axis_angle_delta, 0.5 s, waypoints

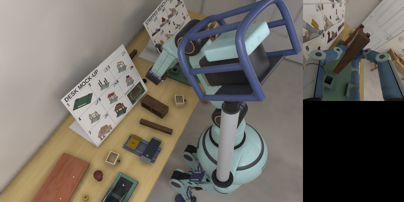R 352 -289 170, 3 -98 -18, -98 -6 18, 16, tips 0 -24 146, 8 9 143, -7 9 143. Base. Camera -40 721 1167, 28 -52 -80, -88 -48 1

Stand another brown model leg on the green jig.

position: 0.0 0.0 -0.2; rotation: 0.99 -0.15 -0.08 2.6; gripper: 0.2; thumb: 0.0 1.0 -0.4; index: -0.1 -0.5 -0.1; middle: 0.2 -0.6 -0.2
base: 0.0 0.0 0.0
